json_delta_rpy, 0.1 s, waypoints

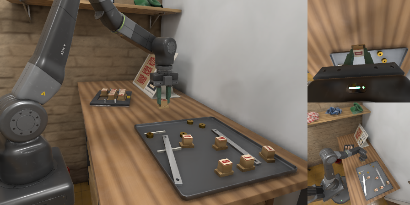R 583 38 94, 3 -2 -100, 99 -17 3, 29. Base. Camera 78 -677 365, 51 80 -31, 85 -52 5

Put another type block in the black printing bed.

{"arm": {"position": {"x": -6.3, "y": 22.5, "z": 0.1}, "rotation": {"roll": 0.0, "pitch": 0.6, "yaw": 9.5}, "grip": 0.00}, "base": {"forward": 0.0, "left": 0.3, "turn_left": 0.0}}
